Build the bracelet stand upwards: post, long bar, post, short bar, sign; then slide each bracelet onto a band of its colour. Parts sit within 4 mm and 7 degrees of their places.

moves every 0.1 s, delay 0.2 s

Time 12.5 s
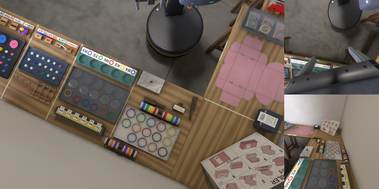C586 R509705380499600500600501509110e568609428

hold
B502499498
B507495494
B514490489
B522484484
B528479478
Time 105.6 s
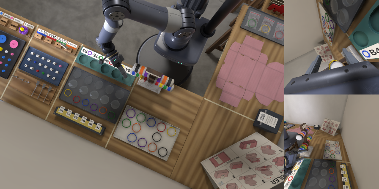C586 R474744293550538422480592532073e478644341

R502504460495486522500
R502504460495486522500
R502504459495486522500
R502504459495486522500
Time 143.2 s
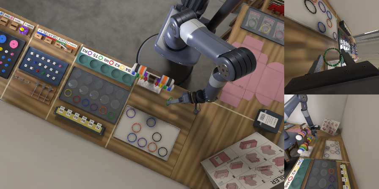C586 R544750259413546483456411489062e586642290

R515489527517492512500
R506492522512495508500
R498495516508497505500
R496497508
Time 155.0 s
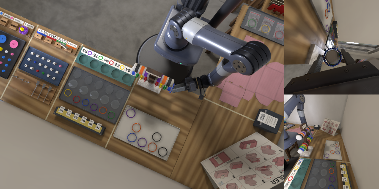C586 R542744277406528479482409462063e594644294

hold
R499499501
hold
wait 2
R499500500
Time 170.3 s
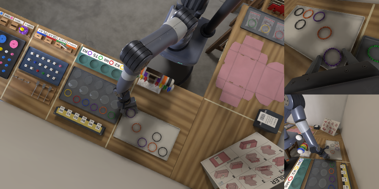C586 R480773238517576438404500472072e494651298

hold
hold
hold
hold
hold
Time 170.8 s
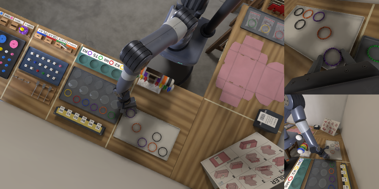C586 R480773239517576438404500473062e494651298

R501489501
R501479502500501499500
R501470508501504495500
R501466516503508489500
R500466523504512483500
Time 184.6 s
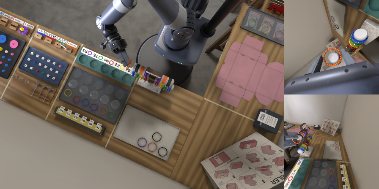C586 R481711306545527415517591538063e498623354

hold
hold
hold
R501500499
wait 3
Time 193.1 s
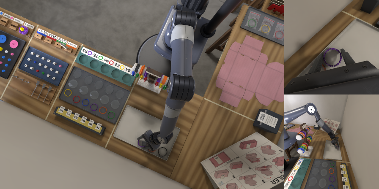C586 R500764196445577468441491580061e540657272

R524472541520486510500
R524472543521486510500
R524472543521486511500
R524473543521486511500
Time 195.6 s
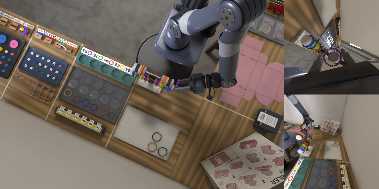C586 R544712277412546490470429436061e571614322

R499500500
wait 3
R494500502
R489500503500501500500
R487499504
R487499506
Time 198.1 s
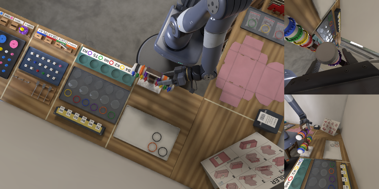C586 R523712286411546491470429436076e561610328

R514500494
R522500490
R527500487
R529500486
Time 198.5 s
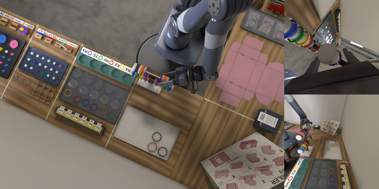C586 R527712284412546491470429436076e563611326

R527501485499501499500
R518505481495504497500
R506511474489507495500
R497516467485510493496
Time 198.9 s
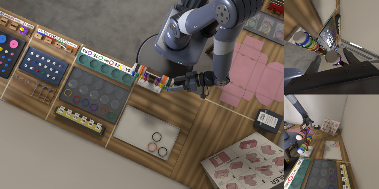C586 R539712277412546492468429438076e569614321

R491520463482512491500
R489522459480513490500
R488522457480514490500
R487522457480514489500
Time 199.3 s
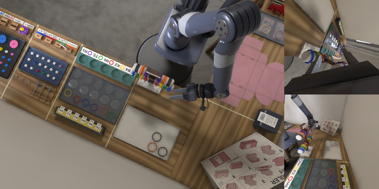C586 R537720262416554494451421462072e568620309

R487523456479514489500
R487523456479513490500
R487523455479513490500
R487522456479513490500
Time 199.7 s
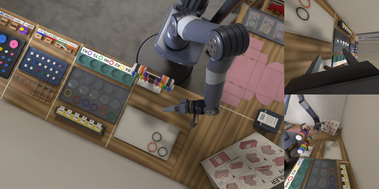C586 R532730243424565493435424499072e564627296

R486522456479514490500
R486523456479514490500
R486523456479514490500
R486523456479513490500
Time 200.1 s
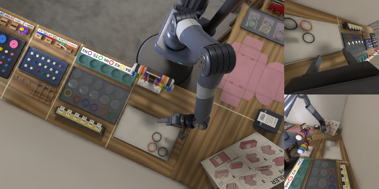C586 R526740223432572488429439535072e558637286

R486523456479513490500
R486523456479514490500
R486523456479514490500
R488523459480513490500
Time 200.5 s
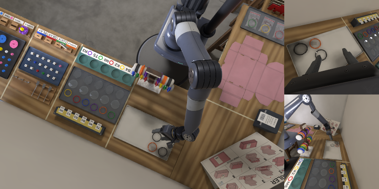C586 R519750203439576478433465565072e553649276

R489522465483511491500
R492520475487508493500
R495517486491504496500
R498511494495502498500
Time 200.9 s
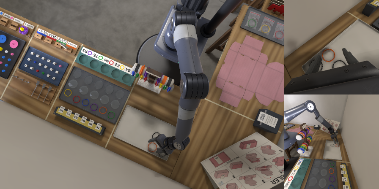C586 R514761186445577468444493582072e548662269

R499505498
hold
hold
hold
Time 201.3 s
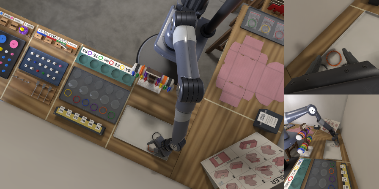C586 R513765183446577465446500584072e548665268

hold
hold
R501498502
hold
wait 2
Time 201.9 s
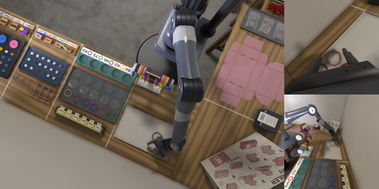C586 R513765184446577465446500584072e548665268

R499506501
R500513501
R500514501
R500513501
R499511501
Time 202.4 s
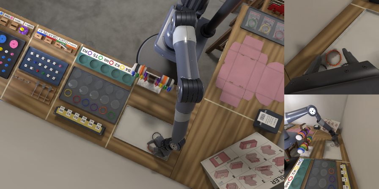C586 R513769184446577466446500584072e548668267

R499509501
R500504501
hold
hold
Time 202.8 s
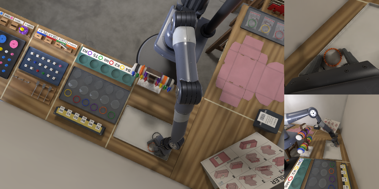C586 R513773184446577465446500584072e548671266

R500501501501500500487
hold
hold
hold
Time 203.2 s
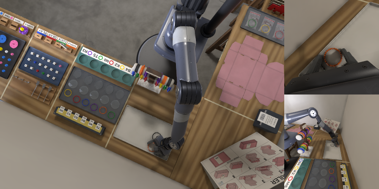C586 R514773183446577465446500584061e548671266

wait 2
R499491504
R500481506502499501500
R504472514505496504500
R509471525510494508500
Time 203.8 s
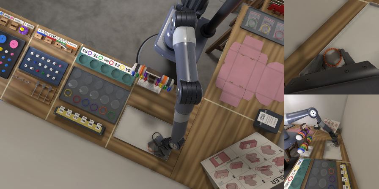C586 R513771184446577466446499584060e548668267

R513469536515492511500
R515468544518490514500
R517467549520488515500
R518468551521488515500
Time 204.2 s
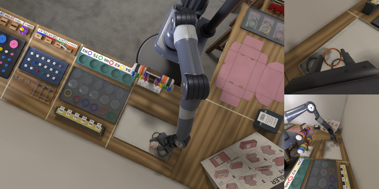C586 R518758196439575473439478576060e554654273

R518469552521488515500
R518469551521489515500
R517469552521489515500
R517470551521488515500
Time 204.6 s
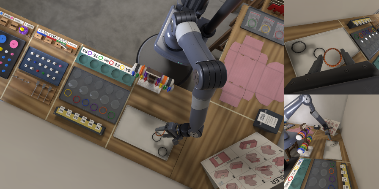C586 R526745217427566482436444552060e563640283

R518470551520488515500
R518469551520488515500
R516469551520488515500
R516470551521488516500
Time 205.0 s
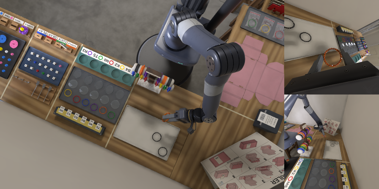C586 R535732239417554486444419520060e571630295

R516471550520489516500
R516471548520489515500
R512474543518490513500
R508479537515492512500
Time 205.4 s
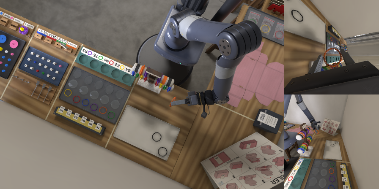C586 R543719260409538484464408485060e577623308

R501485527511494509500
R496491518507497505500
R495496509503499502500
R498499503
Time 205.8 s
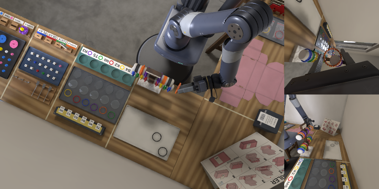C586 R545711274406528479481409463060e579619316

hold
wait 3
R499501500
hold
hold
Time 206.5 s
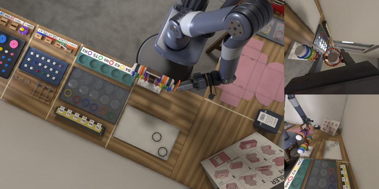C586 R545711275406527479482409462060e579619316

hold
R494499503
R488500505
R486500506
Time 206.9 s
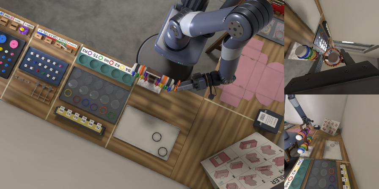C586 R543711276406527479482409462060e578619316

R487499506
R487499507
R486500507
R483500508
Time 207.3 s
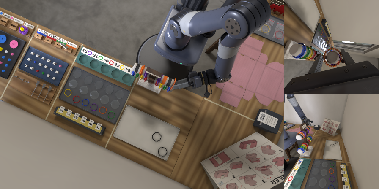C586 R538711278406527479482409462060e576617317

R480500509
R480500509
R483499508
R491499505
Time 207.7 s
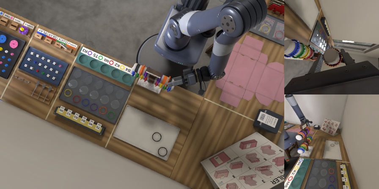C586 R531711282406527479482409462060e572616318

R497500502
R499500501
hold
R499499501500500500516
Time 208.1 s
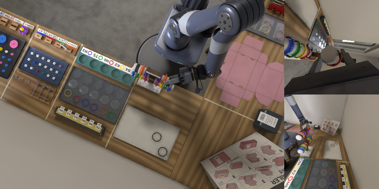C586 R528711283406527479482409462060e571615318

hold
hold
hold
R501500499
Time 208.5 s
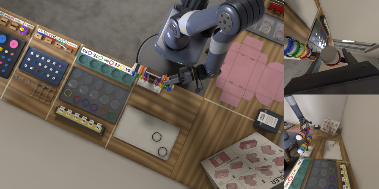C586 R528711283406527479482409462076e570615319

R510500496
R519500491
R525501486499500499500
R524503483497502498500
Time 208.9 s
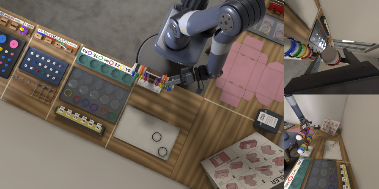C586 R533711281406527479482409462076e573616318

R516509476493505495500
R506514467488507492496
R499519459484510489500
R496524452481512487500
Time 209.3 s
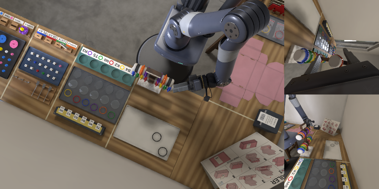C586 R540715270407532483474407473076e576620312

R494526449480512486500
R494526448479512485500
R494525448479513486500
R494526446479513486500
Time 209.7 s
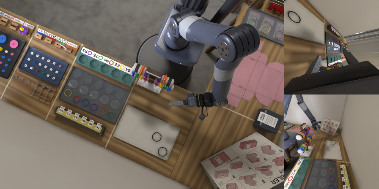C586 R538726248412546489453412507072e573628298

R494527446479512486500
R494526447479512486500
R495526446479512485500
R494526446478512486500
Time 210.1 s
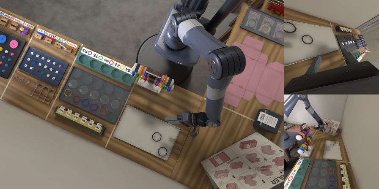C586 R535737224420559489442430543072e568639285

R494526445478513486500
R494526446479512486500
R494527446478512486500
R495527448479512486500
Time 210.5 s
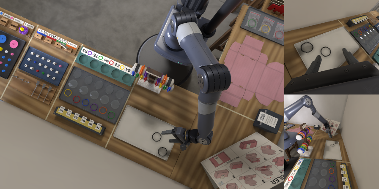C586 R532750197432571482443465574072e563653275

R495526454481511487500
R496524462484508489500
R497520475488505493500
R499516487493503496500
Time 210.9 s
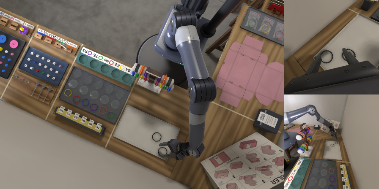C586 R530761178442576472452495588072e559670267

R500509495497501498500
hold
hold
hold
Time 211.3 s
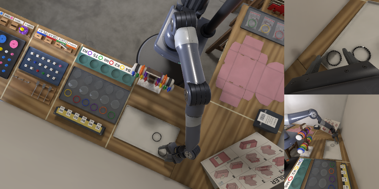C586 R530765176443577470454500589072e558675265

hold
hold
R500498502
hold
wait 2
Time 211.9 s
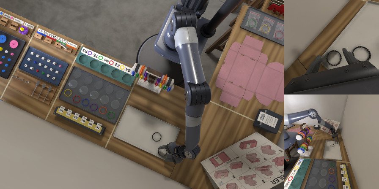C586 R530764176443577470453500588072e558674265

R500506501
R500513501
R499516500
R499514500
R500512501
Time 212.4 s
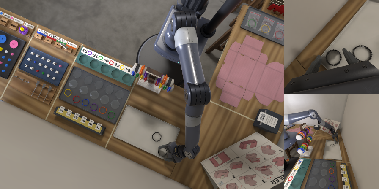C586 R530769176443577470453500588072e558678265

R500509501
hold
R499502502
hold
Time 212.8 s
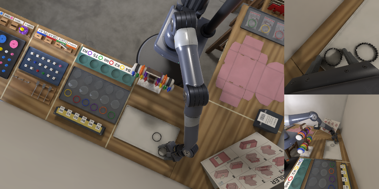C586 R530773176443576470453500588072e558681264

R499502502500500500486
hold
hold
R499501502
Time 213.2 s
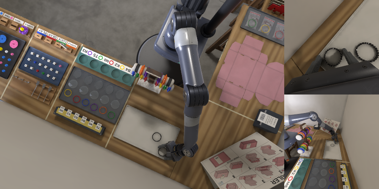C586 R530773176443576469453501588068e558681264

hold
hold
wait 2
R499491503
R499481506502500501500
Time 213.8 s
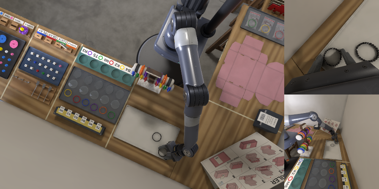C586 R530773176443576469453501588063e558681264

R502472515506497504500
R505470527511494507500
R507468539516491511500
R508468548519488513500
